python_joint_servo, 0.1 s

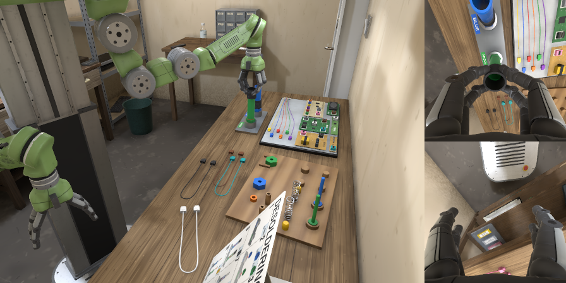R joints -15 -54 55 113 118 150 48, 272 -147 842, 0 0 -100, 9 100 0, 126, tips 18 -74 147, 18 74 147, -18 74 147, -18 -74 147. L joints 73 15 75 25 119 149 -120, 232 681 980, 0 1 -100, 97 24 0, 14, tips 20 14 144, 18 -17 145, -18 -16 145, -18 15 145. Torso joints 684. Base. Camera 959 -232 1427, -63 58 -51, 69 72 -3
right.servo_j([-0.257, -0.936, 0.955, 1.965, 2.059, 2.625, 0.830])
right.gripper.move(0.126)
right.move_thumb(0.018, -0.074, 0.147)
right.move_index(0.018, 0.074, 0.147)
right.move_middle(-0.018, 0.074, 0.147)
right.move_ring(-0.018, -0.074, 0.147)
left.servo_j([1.266, 0.254, 1.303, 0.429, 2.070, 2.608, -2.095])
left.gripper.move(0.014)
left.move_thumb(0.020, 0.014, 0.144)
left.move_index(0.018, -0.017, 0.145)
left.move_middle(-0.018, -0.016, 0.145)
left.move_ring(-0.018, 0.015, 0.145)
torso.move(0.684)
base.move(0.000, 0.000, 0.000)

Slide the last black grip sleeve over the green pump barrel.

right.servo_j([-0.266, -0.935, 0.961, 1.960, 2.052, 2.631, 0.833])
left.servo_j([1.267, 0.234, 1.200, 0.509, 2.134, 2.529, -2.033])
left.gripper.move(0.000)
left.move_thumb(0.018, -0.010, 0.131)
left.move_index(0.018, 0.022, 0.122)
left.move_middle(-0.018, 0.021, 0.122)
left.move_ring(-0.018, -0.023, 0.121)
